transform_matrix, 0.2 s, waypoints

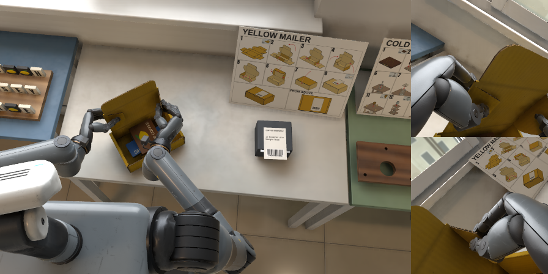R 544 -96 158, 87 44 -22, 45 -89 0, 0, tips 18 38 123, 24 54 126, 6 53 124, -13 51 121. L 500 55 161, 45 -78 -42, -86 -50 0, 2, tips 17 -34 121, 24 -52 124, 6 -53 123, -13 -54 120. Base. Camera -21 -242 1298, 37 0 -93, 2 -100 1
right matrix: 0.195 0.451 0.871 0.544 0.097 -0.892 0.441 -0.096 0.976 -0.002 -0.218 0.158; gripper: 0.000; thumb: 0.018 0.038 0.123; index: 0.024 0.054 0.126; middle: 0.006 0.053 0.124; ring: -0.013 0.051 0.121
left matrix: 0.216 -0.865 0.454 0.500 -0.364 -0.502 -0.784 0.055 0.906 0.004 -0.423 0.161; gripper: 0.002; thumb: 0.017 -0.034 0.121; index: 0.024 -0.052 0.124; middle: 0.006 -0.053 0.123; ring: -0.013 -0.054 0.120
base: 0.000 0.000 0.000

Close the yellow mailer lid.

right matrix: 0.197 0.436 0.878 0.541 0.094 -0.900 0.425 -0.093 0.976 -0.001 -0.218 0.158; thumb: 0.021 0.057 0.116; index: 0.023 0.043 0.122; middle: 0.006 0.050 0.122; ring: -0.013 0.046 0.119
left matrix: 0.190 -0.898 0.398 0.509 -0.378 -0.441 -0.814 0.054 0.906 0.004 -0.423 0.160; gripper: 0.000; thumb: 0.021 -0.065 0.107; index: 0.022 -0.030 0.112; middle: 0.006 -0.041 0.117; ring: -0.013 -0.052 0.119
